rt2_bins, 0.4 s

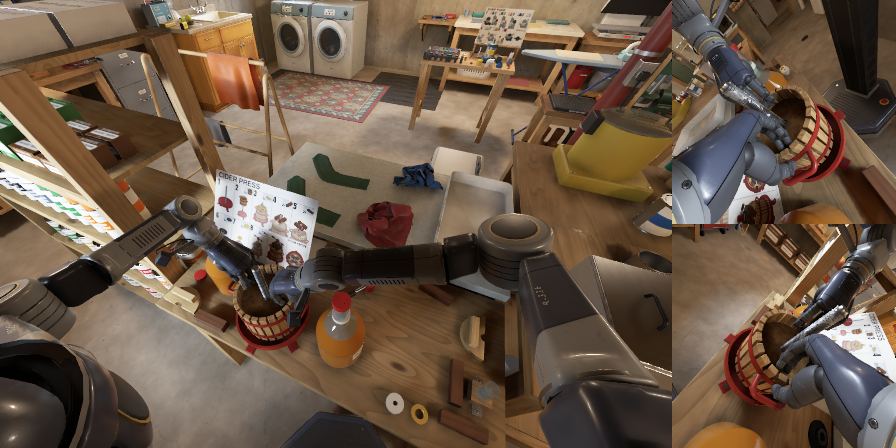R 393 164 948, 0 -1 -100, 29 96 -1, 24, tips 15 27 125, 24 66 125, 7 66 125, -10 41 64, -22 39 58. L 440 312 947, 0 -1 -100, 30 96 0, 23, tips 15 -27 124, 23 -66 125, 6 -66 125, -10 -41 65, -21 -39 59. Base. Camera 113 11 1572, 67 8 -74, 12 -99 0

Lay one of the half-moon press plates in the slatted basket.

0 127 123 167 128 128 128 186 128 127 129 128 129 129 128 129 128 128 127 130 128 128 128 129 133 168 128 128 128 186 128 128 128 128 127 128 128 127 128 128 128 128 128 128 128 128 128 128
